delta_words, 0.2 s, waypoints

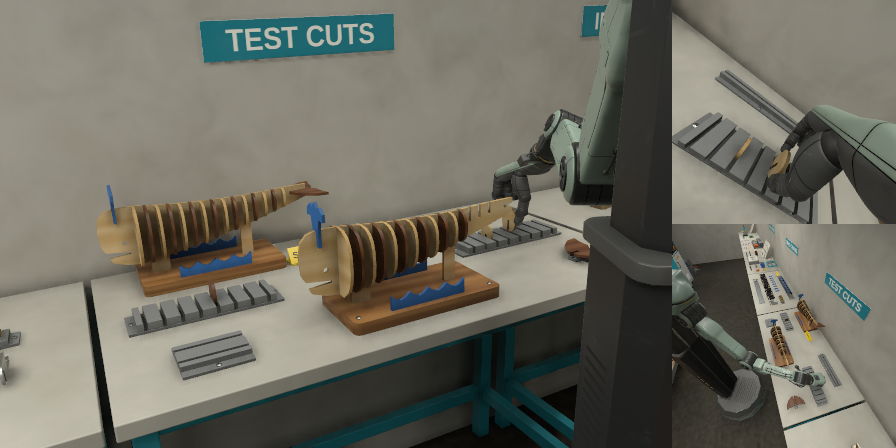R 402 438 1361, -3 100 6, -42 -7 90, 24, tips 19 26 149, 20 84 150, 8 53 76, -13 50 68. Base. Camera 1307, -2 31 95, 100 5 0

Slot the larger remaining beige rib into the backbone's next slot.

R left 16 up 22 near 22 tipaway 0 close 15t503526493i504476493m500500500r499501499 B500500500
